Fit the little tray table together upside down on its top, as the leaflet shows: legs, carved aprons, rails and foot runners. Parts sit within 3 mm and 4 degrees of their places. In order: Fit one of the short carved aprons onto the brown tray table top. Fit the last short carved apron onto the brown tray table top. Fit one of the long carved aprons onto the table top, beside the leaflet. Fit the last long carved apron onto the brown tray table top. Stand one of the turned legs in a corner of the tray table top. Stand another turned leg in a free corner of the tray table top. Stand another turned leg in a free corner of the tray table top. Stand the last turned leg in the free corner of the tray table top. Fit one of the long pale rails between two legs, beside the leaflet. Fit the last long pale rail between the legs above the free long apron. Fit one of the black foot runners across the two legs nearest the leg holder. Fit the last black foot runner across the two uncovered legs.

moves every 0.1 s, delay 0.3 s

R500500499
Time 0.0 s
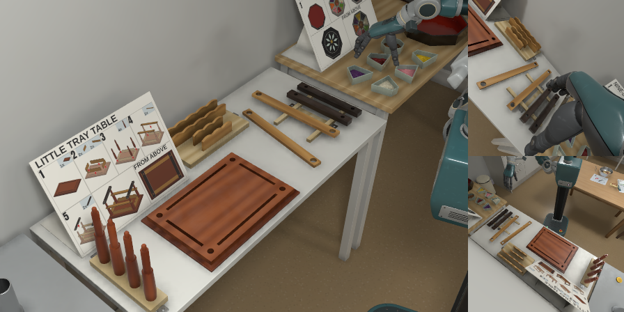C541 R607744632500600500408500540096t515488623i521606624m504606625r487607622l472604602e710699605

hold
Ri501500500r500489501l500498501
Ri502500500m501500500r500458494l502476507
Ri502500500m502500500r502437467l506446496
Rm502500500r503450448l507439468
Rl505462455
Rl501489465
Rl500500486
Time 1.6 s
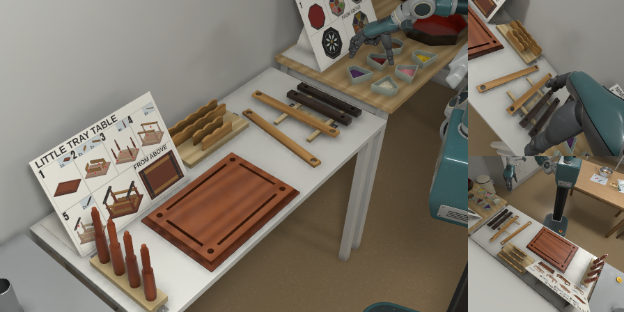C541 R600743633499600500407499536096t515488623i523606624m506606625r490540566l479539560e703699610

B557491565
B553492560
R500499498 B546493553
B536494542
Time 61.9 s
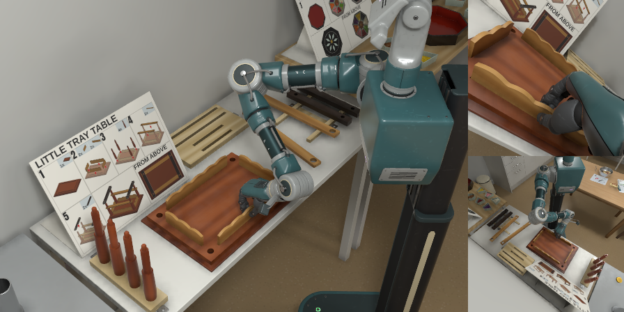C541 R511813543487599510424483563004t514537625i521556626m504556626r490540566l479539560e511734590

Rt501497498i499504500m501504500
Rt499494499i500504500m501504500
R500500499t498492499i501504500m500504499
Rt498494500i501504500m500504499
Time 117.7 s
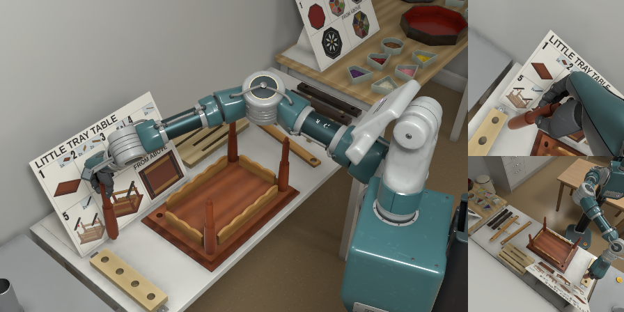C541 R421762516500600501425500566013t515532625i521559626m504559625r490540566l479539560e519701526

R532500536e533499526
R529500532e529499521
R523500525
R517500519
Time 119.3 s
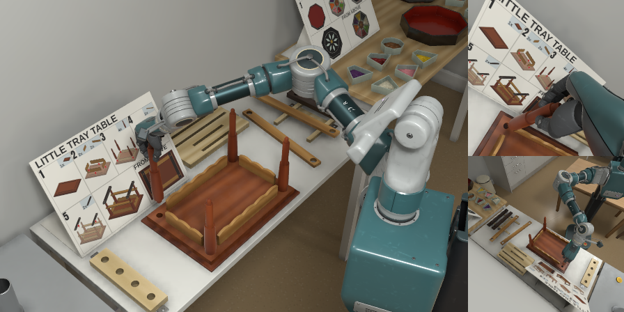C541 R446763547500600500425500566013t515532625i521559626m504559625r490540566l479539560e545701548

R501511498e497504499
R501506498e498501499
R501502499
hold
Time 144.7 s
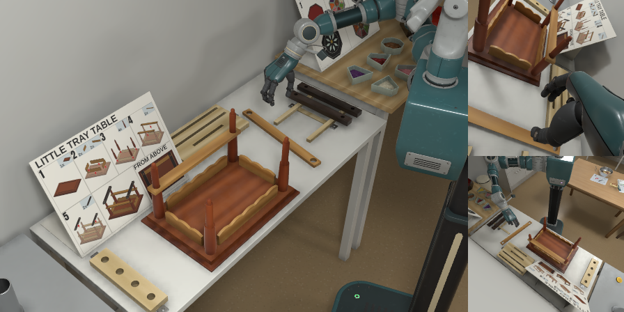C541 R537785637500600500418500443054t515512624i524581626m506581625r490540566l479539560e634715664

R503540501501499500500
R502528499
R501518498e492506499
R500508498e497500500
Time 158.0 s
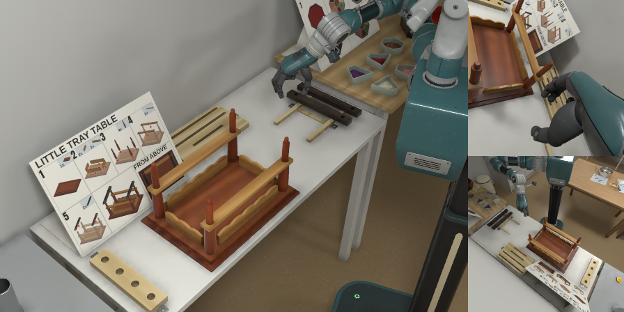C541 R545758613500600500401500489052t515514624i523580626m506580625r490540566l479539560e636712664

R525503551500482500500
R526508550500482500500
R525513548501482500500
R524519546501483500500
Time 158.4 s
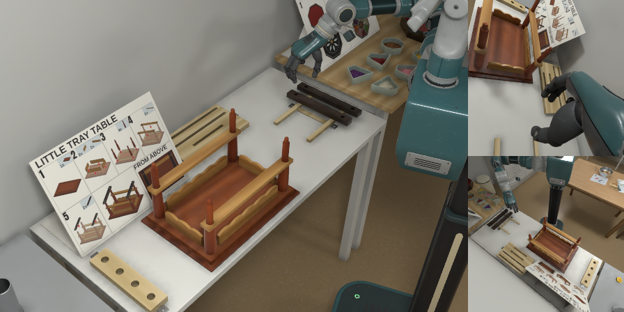C541 R555759634500600500406500466052t515514624i523580626m506580625r490540566l479539560e657716661

R523526544500484500500
R521533540500486500500
R519539535501487500500
R515545528501489500500
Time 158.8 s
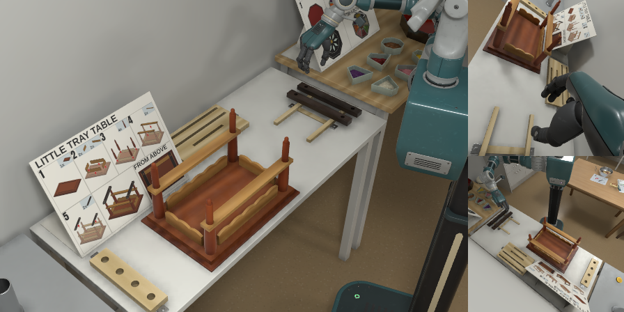C541 R566764655500600500417500444052t515514624i523580626m506580625r490540566l479539560e664718659

R513549522501491499500
R509552516501494499500
R507551511501496500500
R505545506
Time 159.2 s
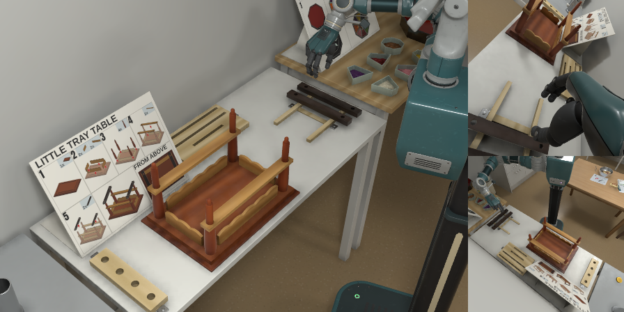C541 R573779670500600499429499430052t515514624i523580626m506580625r490540566l479539560e662718659

R503536502501499500500e484502505
R502527500501499500500e486501504
R501519499e488501504
R501511499
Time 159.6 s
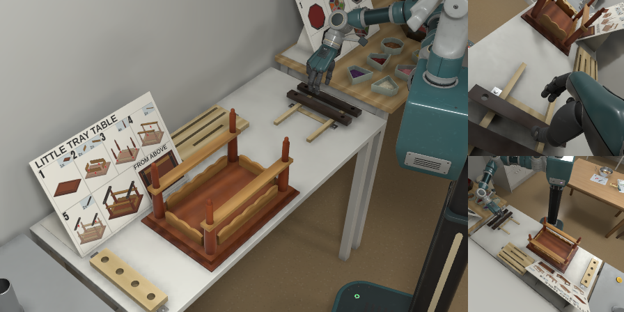C541 R576800676500600499434499425052t515514624i523580626m506580625r490540566l479539560e655720661

hold
hold
hold
hold
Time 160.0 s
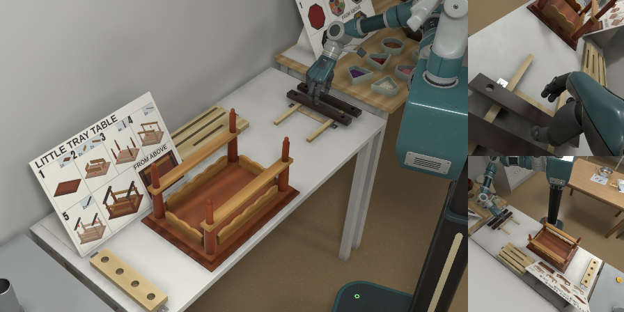C541 R576809676500600500434500424052t515514624i523580626m506580625r490540566l479539560e651720663

hold
R500498498
hold
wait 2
R500506498t500502500m500499500
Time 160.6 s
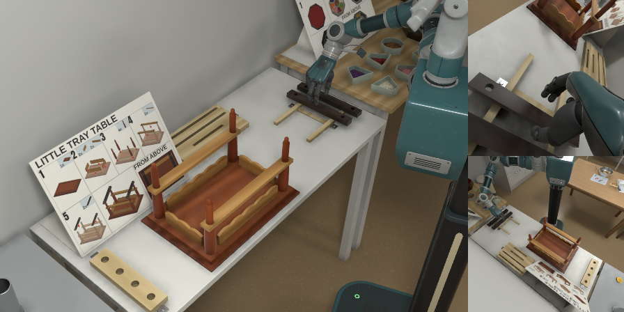C541 R576809676500600500434500425052t515514624i523580626m506580625r490540566l479539560e651720663

R500512498t500507499i500497499m500497499r500500499l500500499
R500517498t500502500i500498500m501498500r501500500l501500500
R500517498t500505500i500498500m500497500
R500516498t500511499i500495500m500494499r500501498l500500498
R501513499t500499500i501499500m500499500r499500500l500500501
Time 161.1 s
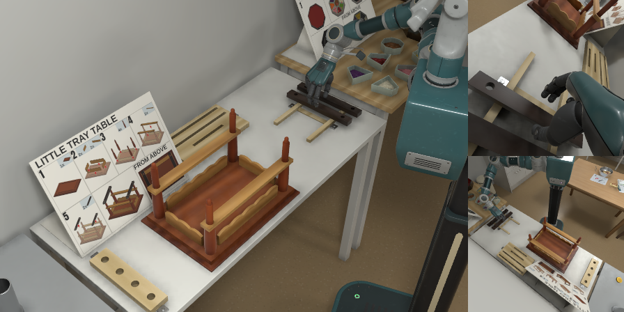C541 R576813676500600500434500425046t515517624i523579625m506579625r490540566l478539559e650721663

R500508499501500501500l500500501
Ri500502500
hold
hold
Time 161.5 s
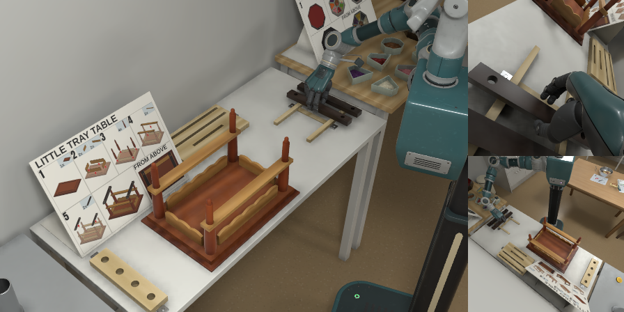C541 R576819676500600499434500425039t515522624i524576625m506575625r490540565l479539559e646723663

Rt501510501i498496501m497496501
hold
Rt501510500i498495500m498495500
Ri499493500m500494500
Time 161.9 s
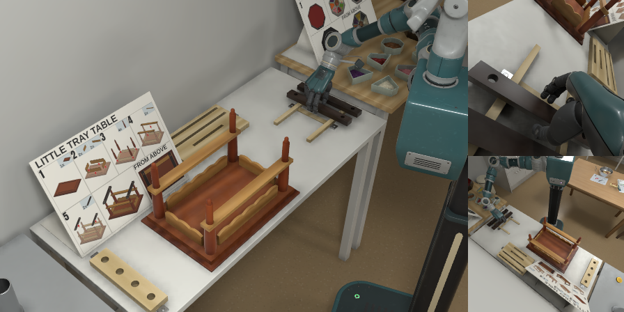C541 R576819676500600500434500425045t515517624i523577625m506577625r490540566l479539560e646723663

Rt500504499i500493499m500494499
Ri500494499m500494499
Rt500505499i500492498m501494499
Rt500508498m501494499
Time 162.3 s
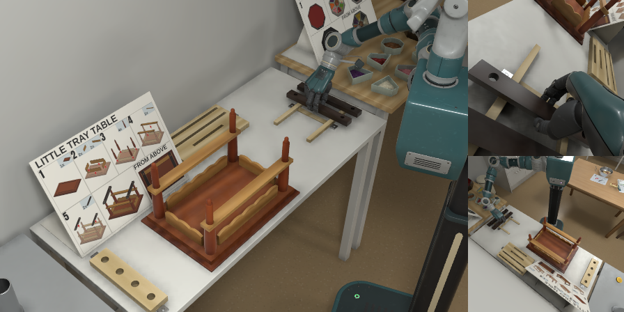C541 R576819676500600500434500425028t516527625i521570626m504570626r490540566l479539560e646723663

Rt500510498m501494499
Rt500512498i499494499m500494499
Rt500514497m500493498
Rt500515497i499495500m500492497
R501497498
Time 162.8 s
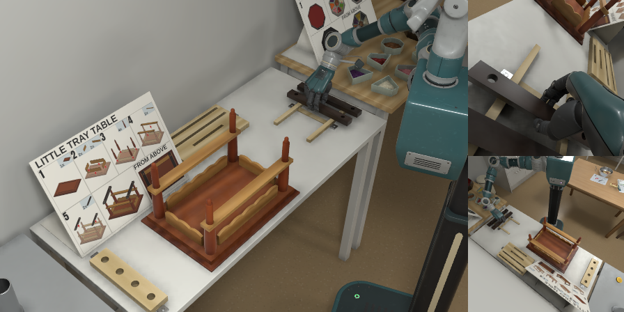C541 R576819676500600500434500425026t516526625i522567625m504567626r490540566l479539560e646723663

R501490498
R500480499
R500467499
R500457497
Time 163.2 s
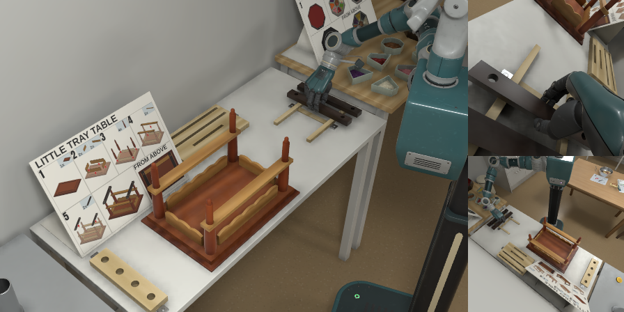C541 R576819676500600500434500425025t516527625i521567627m504567626r490540566l479539560e646723663

R498449496
R496445494
R493444490
R491445486
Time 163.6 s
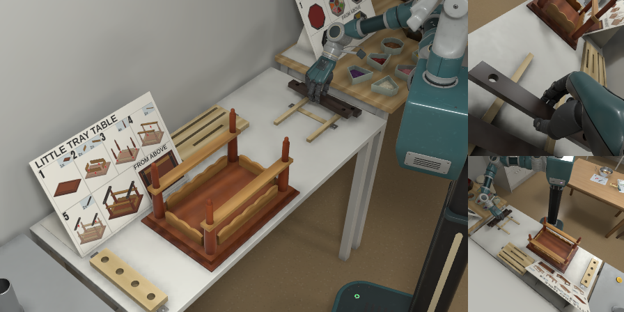C541 R576807676499600500434500425025t516527625i521568627m504567626r490540566l479539560e652720662

R487447480
R483451475
R477456469499500500500
R474462465
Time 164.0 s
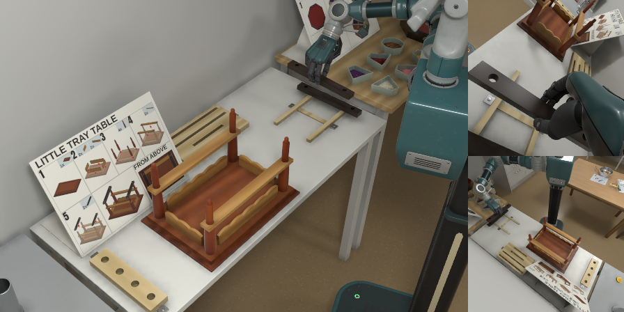C541 R573785672499600501434500425025t516527625i521568627m504567626r490540566l479539560e659718660

R471470460
R469476457e478492505
R468483454
R467488454
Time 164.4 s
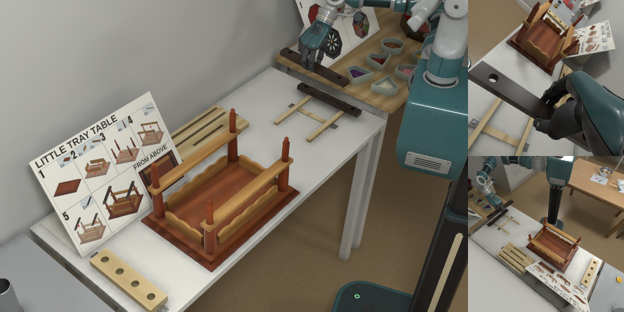C541 R564767661500600500434500425025t516527625i521568627m504567626r490540566l479539560e656717661

R467494453e468491503
R466496453e463487502
R466497453
R467499452
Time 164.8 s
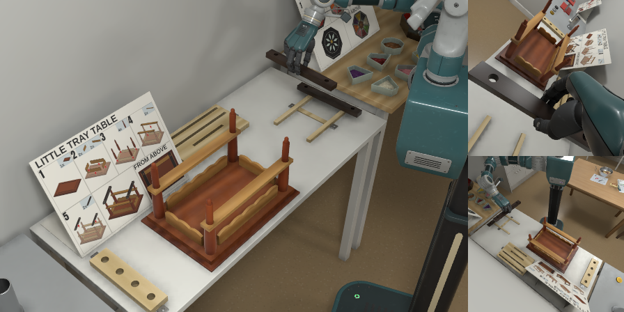C541 R551760643500600500434500425025t516527625i521568627m504567626r490540566l479539560e646714664

R467499452
R467499452
R466499453e454491491
R467500453e453488487
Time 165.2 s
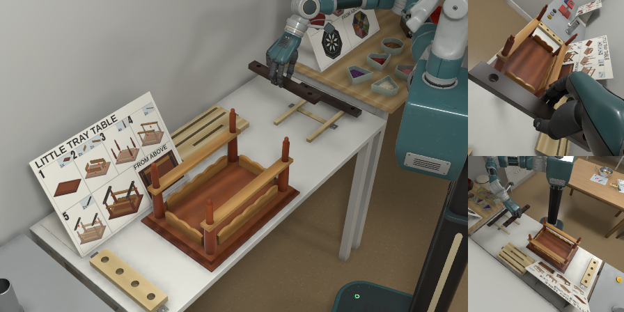C541 R537759625500600500434500425025t516527625i521568627m504567626r490540566l479539560e629709664

R467499453
R467499452
R467499452
R467500453e454493474
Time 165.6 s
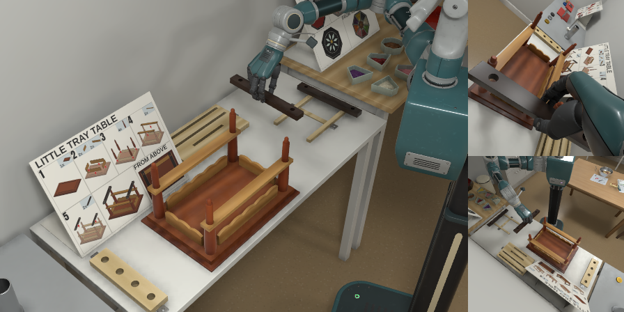C541 R523759606500600500434500425025t516527625i521568627m504567626r490540566l479539560e610705660

R466499453e456493471
R467498453e457496468
R467499452e458500465
R467499453e462498463
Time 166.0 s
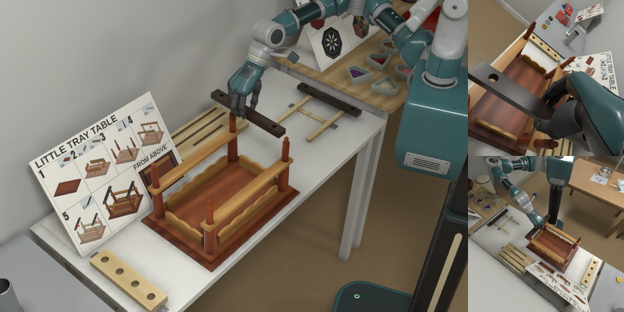C541 R508759587500600500434500425025t516527625i521568627m504567626r490540566l479539560e590702651

R467499453
R467499453
R467499453
R467500453e470507451
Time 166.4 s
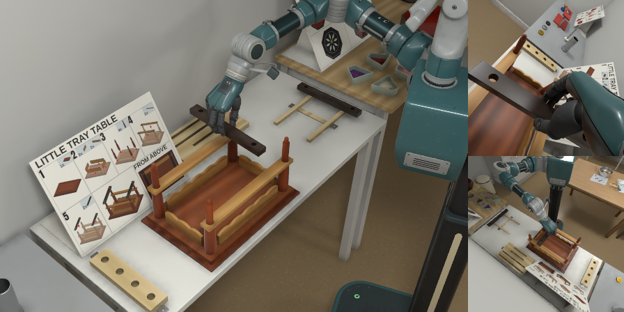C541 R494759568500600500434500425025t516527625i521568627m504567626r490540566l479539560e573700637

R467500454e473508448
R468499455
R472499460e481519450
R477500467e486521455
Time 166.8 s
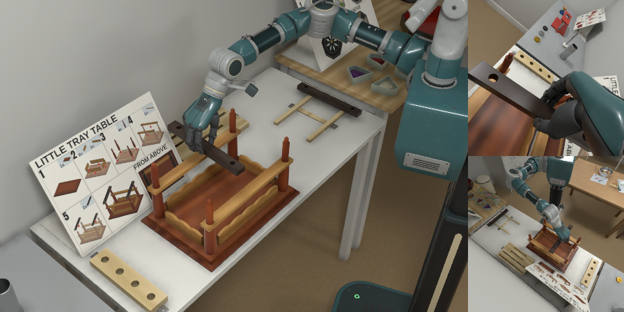C541 R480759549501600500434500425025t516527625i521568627m504567626r490540566l479539560e559702618

R485501478e491519467
R491501487e496512478
R497500495e498506489
R500500499e499505496
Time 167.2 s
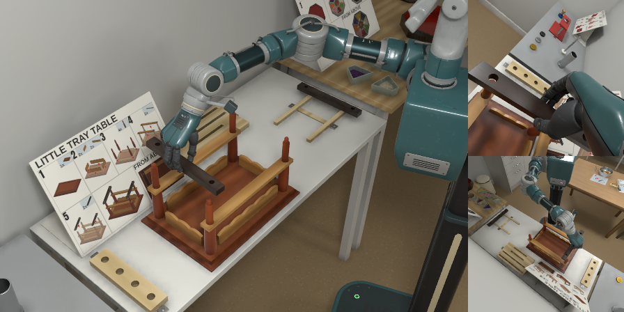C541 R468759533501600500434500425025t516527625i521568627m504567626r490540566l479539560e550708598

R501499500e499503498
hold
hold
R503504500499499500500
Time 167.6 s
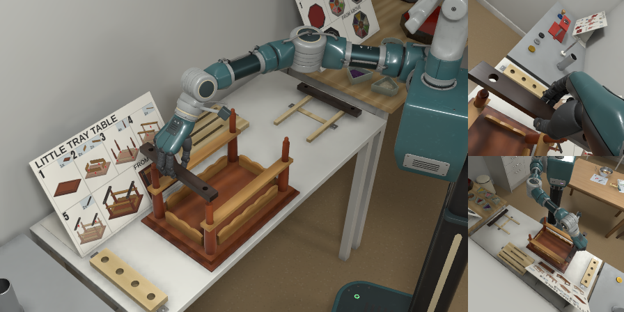C541 R465759529500600500434500425025t516527625i521568627m504567626r490540566l479539560e549712592

R504509502498498499500
R505513503497498499500
R504512502498498499500
R503510501499498499500
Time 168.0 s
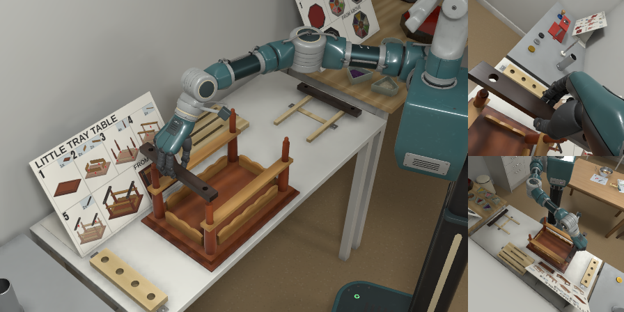C541 R465760529500600500435500424025t516527625i521568627m504567626r490540566l479539560e549712593

R502507499
R502505498
R501505499
R501505499
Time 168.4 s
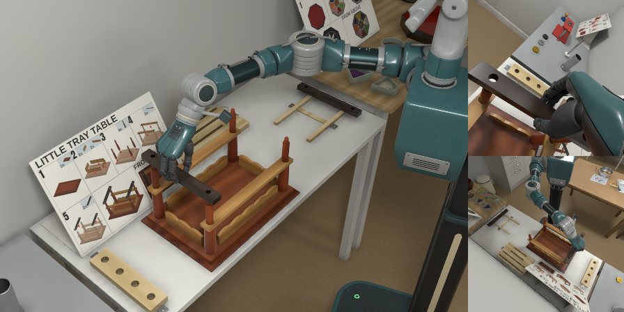C541 R466765530502600497437499423025t516527625i521568627m504567626r490540566l479539560e549716594

R501505500
hold
hold
hold
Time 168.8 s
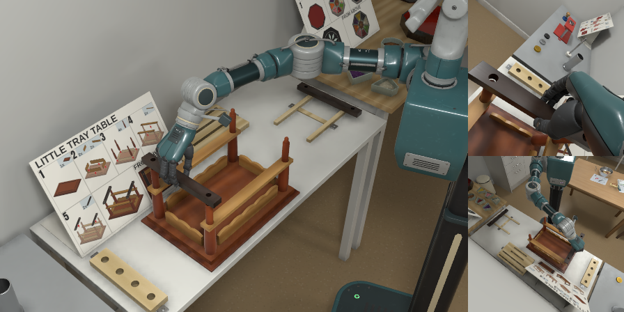C541 R466767530502600497437499422025t516527625i521568627m504567626r490540566l479539560e549718594

hold
hold
R502499500
hold
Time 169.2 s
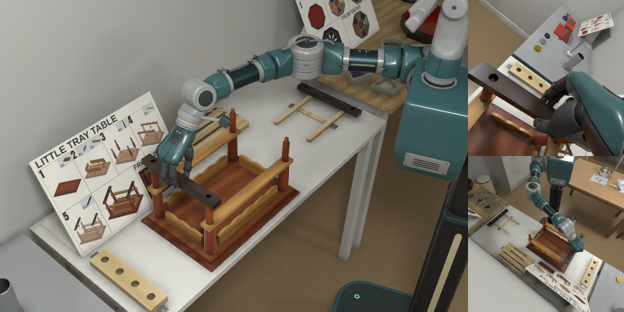C541 R466768530502600497437499422025t516527625i521568627m504567626r490540566l479539560e549718594

hold
R502500500
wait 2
R502505499
R502509499
R502508499
